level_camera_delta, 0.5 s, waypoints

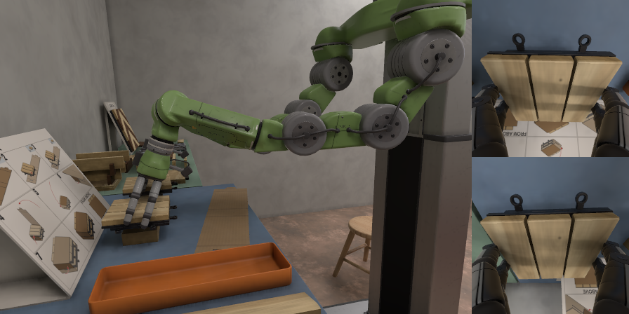R -289 255 913, -36 93 -10, 27 0 -96, 126, tips 18 -77 144, 18 79 143, -18 77 145, -18 -76 145. L -242 254 676, -37 93 -7, 19 0 -98, 126, tips 18 77 143, 18 -78 143, -18 -76 145, -18 77 145. Base. Camera 1125, -1 19 98, 100 4 0

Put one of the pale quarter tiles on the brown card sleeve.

R498501500500500500499t500515505i500474508m500470507r500532507 L498501500500500500498t500486505i500523507m500528507r500471507 B482501500
